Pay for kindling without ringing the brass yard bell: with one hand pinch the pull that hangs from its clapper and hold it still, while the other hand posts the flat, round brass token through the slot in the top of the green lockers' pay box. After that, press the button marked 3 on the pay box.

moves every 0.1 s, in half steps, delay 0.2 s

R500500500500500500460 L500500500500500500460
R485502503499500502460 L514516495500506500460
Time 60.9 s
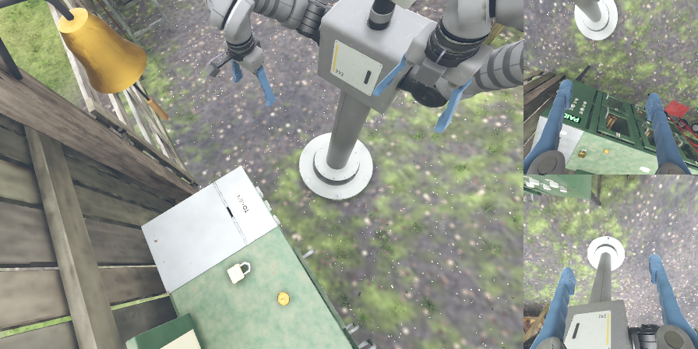C569 R470662372500600500427500569124e446626447 L557627325500600500573500431124e629603336

R464508508495502506460 L537540488499514502460
R433514514491504511460 L571574479497526500500
R407518519488506516472 L602602470496536502460
R387520522485508519500 L619622463494544501462e631612444
R379522523483510522500 L625634460494550501500e632630450
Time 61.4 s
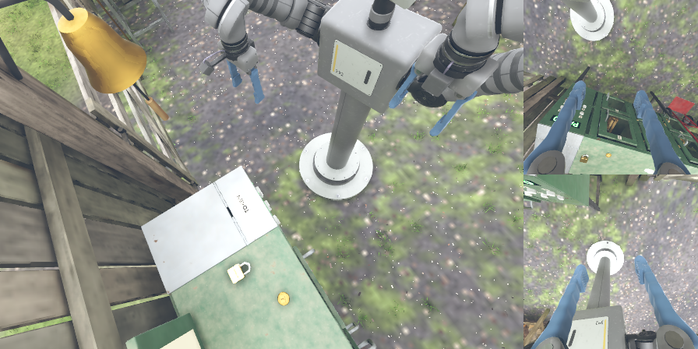C569 R463664374496600497428500570076e444627450 L564634323500600499566499425084e635607332

R377522522482510524500 L624636457493554500500e626636468
R377522522482510524500 L623634456494556498500e620640489
R391520520483508522500 L609618460492552497500
R413516514487508520500 L586596467495544496500
R433512509489506517500 L565574474495536496500
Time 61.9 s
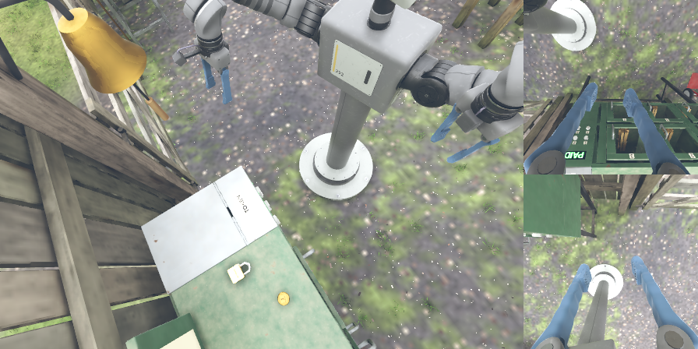C569 R437668378481597485433498574070e439634464 L591662314497600495534496406046e663634323

R444508504491506515500 L554560476495532496500
R448508505490506513500 L551556476495530496500
R445508506490506513500 L551556476494532495500e544550534
R444508504489506514500 L552560475494536495500e550534559
R442508503488506516500 L556562473494538495500e558518582
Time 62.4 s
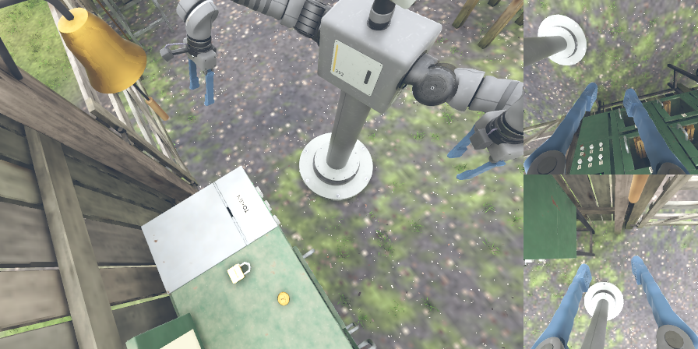C569 R423671380469593478437497578070e437639472 L604678309496600492508493401046e676656323

R442508503487506517500 L558564471494538498500e556516588
R433508502484508521500 L564578463492548497500
R416508498478512529500 L576600447488572493500
R409508493474514533500 L581618434483596489500
R416504488474514533500 L575618426480612487500
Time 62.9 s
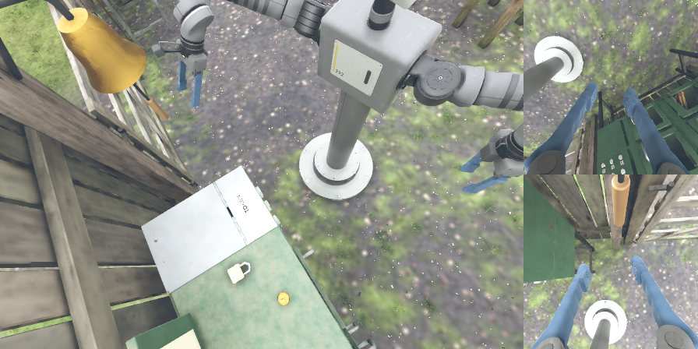C569 R410673381457585471441498581070e435645477 L616692302495599489477488403046e687662339

R437502487478512529500 L554604423477618485500e522520557
R455500486483508522500 L527582422476620482500e509514522
R473500489488506516500 L501560423474620478500e497506490
L475540425473622476500e490498464
L451520427472622474500e483494444
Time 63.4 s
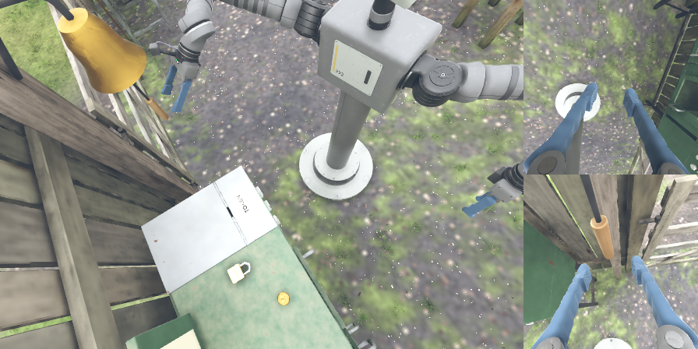C569 R395673378438569463449500586070e433652482 L627714287491598480413483453046e694667355

L426502428472620471500e473494424
L407486431472618471500e462496405
L387472433472618468500e450502391
L370458436470616467500e435516374
L355446436470616464500e413538354
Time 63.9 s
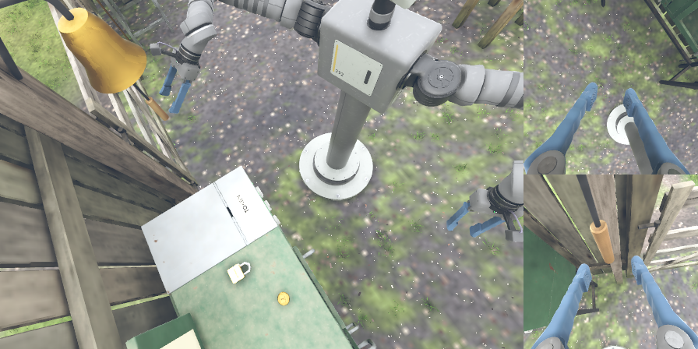C569 R394673378436567462450500586070e433653482 L615716272489595470408502540046e689666342

L348440441470610464500e390574342
L352442447471600465500e364602342
L357442453473592466500e346602356
L350436455473590466500e330566374
L337430456471592462500
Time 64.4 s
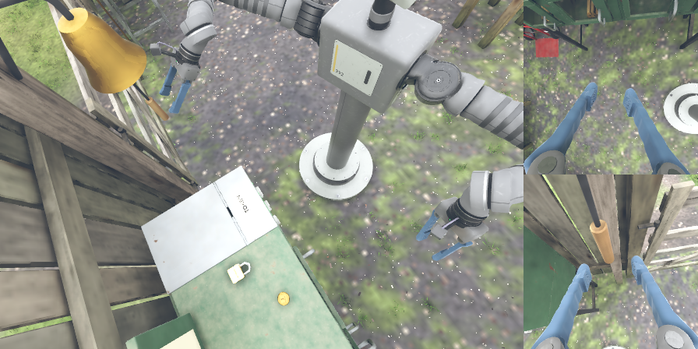C569 R394673378436567463450500586070e433653482 L585705259485591461469533589046e670676312

L330426455469594458500e334470417
L330424455467592457500e353428442
L332426456467592454500e368398464
L330426455467592454500e375382482
L327430455465592453500e371384497
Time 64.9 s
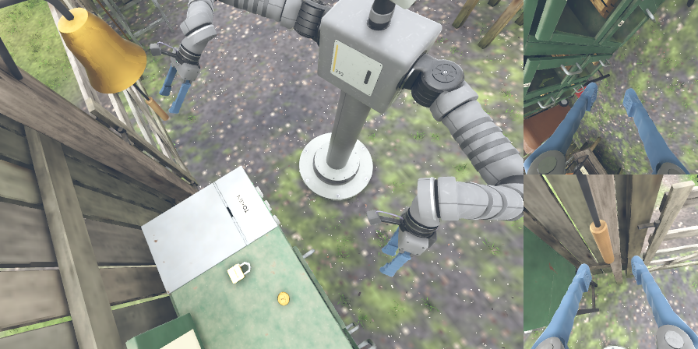C569 R394673378436567463450500586070e433653482 L551691249482587454540549578046e635680290

L326432454465592453500e364394509
L324436453463594449500
L324442453463594446500
L336452454463590446500
L355464459467580452500e364456542
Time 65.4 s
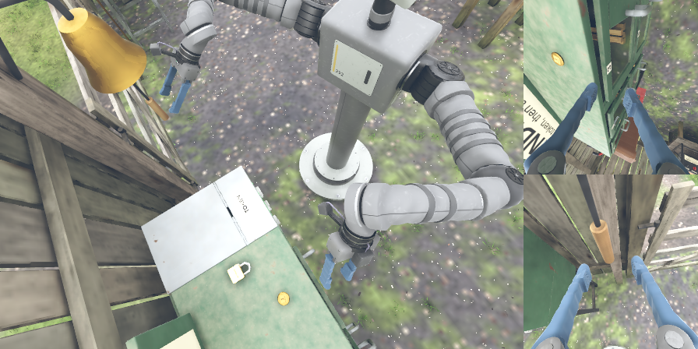C569 R394673378436567463450500586070e433653482 L514676239480582447591535521046e606656289

L384476467472566461500e392470538
L414486474478550470500e420478535
L448494483485532481500
L475500490
hold
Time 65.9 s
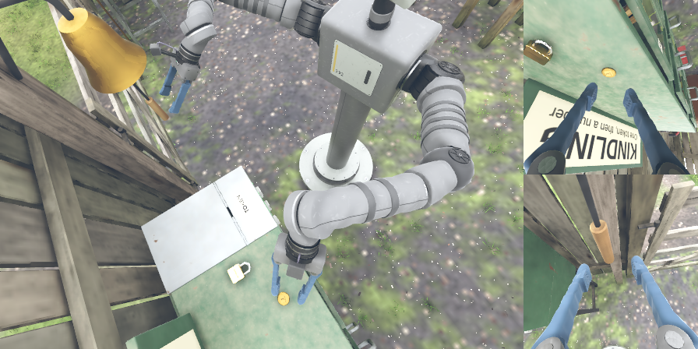C569 R394673378436567463450500586070e433653482 L488669232478578441595503468046e578646297

hold
hold
hold
hold
R492502494 L496512489499500502500
R481504488 L494524478496500502500
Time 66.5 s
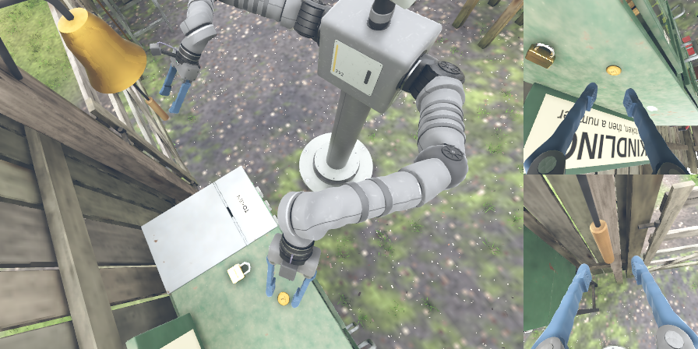C569 R394673378436567462450500586070e433653482 L486669231477577440593500464046e575645298

R469506478 L492538468492500504500
R462506471 L492544468489500504500
R462506471 L493546477489500504500
R464506472 L494540485491500505500
R470506480 L496528492
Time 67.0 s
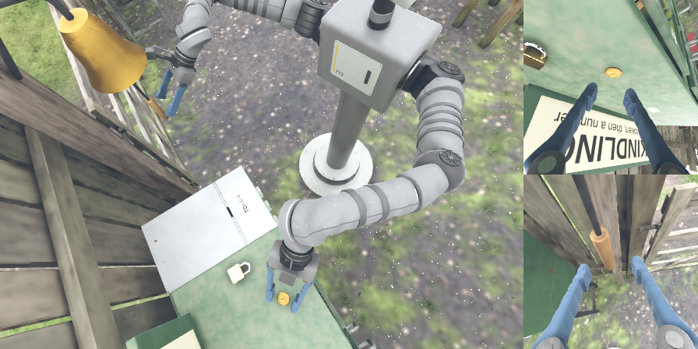C569 R390674375436567462450500586070e433654479 L485674227476574437593500464046e575649296

R479502484
R488502493
hold
R498500499
hold
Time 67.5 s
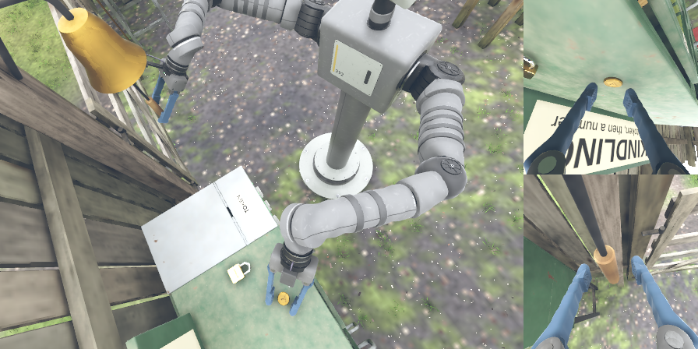C569 R384675370436567463450500586070e432654475 L484679225474571434593501464046e577653294

hold
R500500500502500501460 L503506502498502499500
R500500500502500501460 L505512504
R500500500500500500460 L503516502
R500500500500500500460 L502514501
R500500500500500500465 L499510502
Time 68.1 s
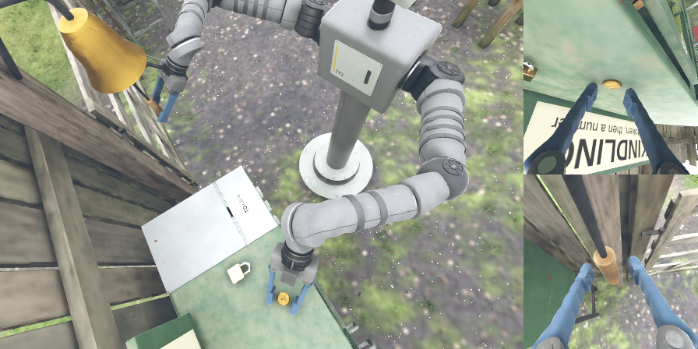C569 R384675370436567463450500586049e432654475 L485680225474571434593500464046e578653294

hold
hold
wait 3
L499506502500500500490
L499506502500500500490
L499506502501500498490
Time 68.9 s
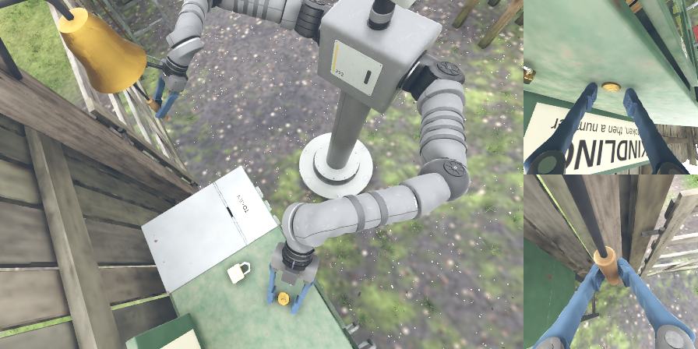C569 R384675370436567463450500586023e432654475 L485681225474570434593500463046e579654293

L500506500501500498490
L500506500501500498490
L500506500500500500492
hold
L500506500501500498490
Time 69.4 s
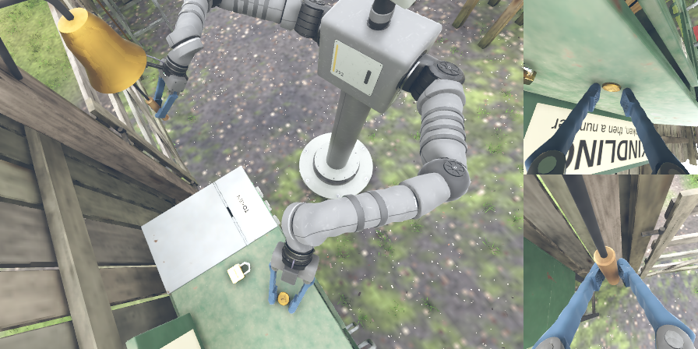C569 R384675370436567463450500586023e432654475 L485681225474570434593500463036e579654293

hold
hold
L501502498
L502496497500500500508
L498492506
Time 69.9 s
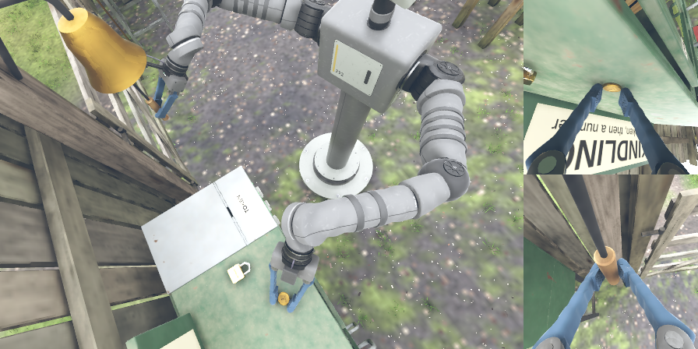C569 R384675370436567463450500586023e432654475 L484681226474570434593500463029e579654293

L486490522
L469492547499498502500
L455494569500496500500
L447496588
L442496604500496500500
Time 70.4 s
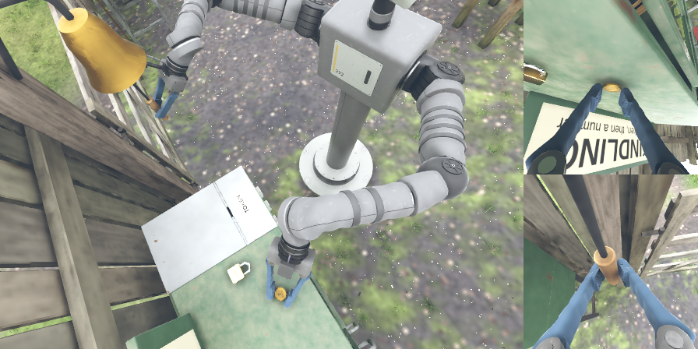C569 R384675370436567463450500586023e432654475 L482680230474570433593500464030e578653294

L442498614500496500500
L443500620501496498500
L445498624501496498500
L449498625501496498500
L454500626500494500500
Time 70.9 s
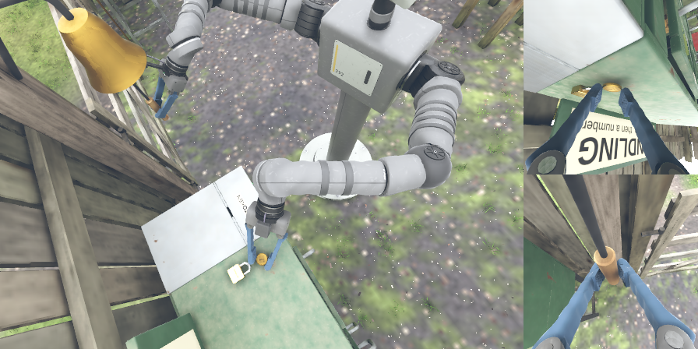C569 R384675370436567463450500586023e432654475 L469680252476570433594500466030e569648300

L455500627
L460502628500496500500
L461502629501496498500
L467502631503496500500e446482557
L472502632503494500500e446486560
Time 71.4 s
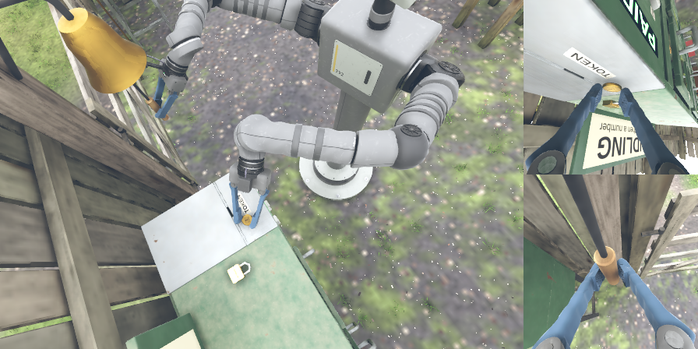C569 R384675370436567463450500586023e432654475 L460680279479570432595500470030e557642310

L478502624
L485502612500496500500
L491504594
L497504576500498500500
L502504557
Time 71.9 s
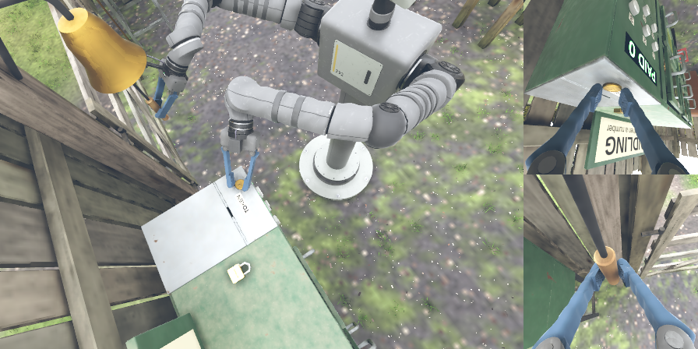C569 R384675370436567463450500586023e432654475 L454680305481570432596500473030e546638322

L505504542
L505506529
L504508518
L501508511
hold
